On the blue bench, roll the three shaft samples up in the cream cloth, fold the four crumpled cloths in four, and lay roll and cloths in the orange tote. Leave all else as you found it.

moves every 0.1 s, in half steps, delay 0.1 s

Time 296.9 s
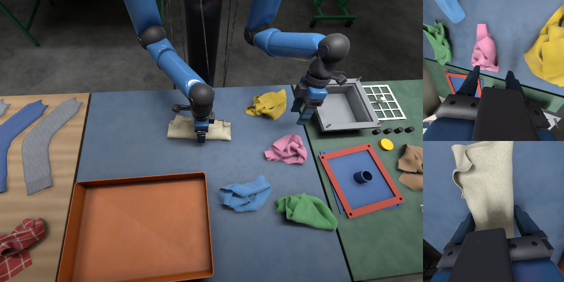C567 R500675333500600500501500400086e455623399 L586643333499594466502534594060e552625415

R498500501500500500497
hold
R501498502500500500497
hold
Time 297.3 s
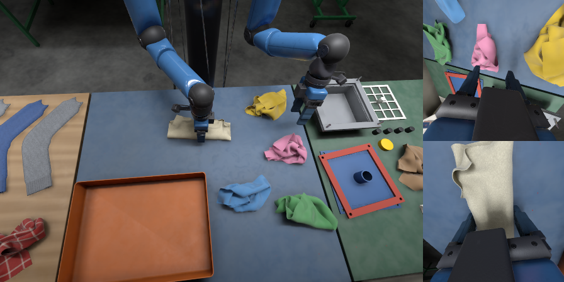C567 R500675334500600500501500400080e455623399 L586643333499594466502534594060e552625415

R500500500500500500497
hold
hold
R500500500500500500497
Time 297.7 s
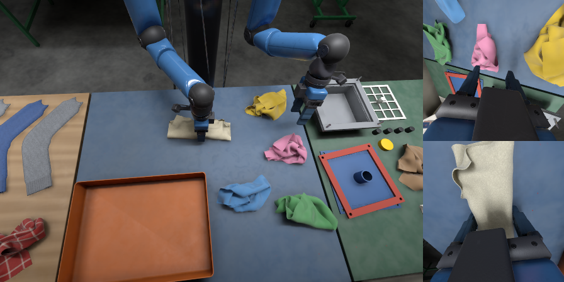C567 R500675334500600500501500400077e455623399 L586643333499594466502534594060e552625415

R500500500500500500497
R500498500500500500497
hold
R500500500500500500497
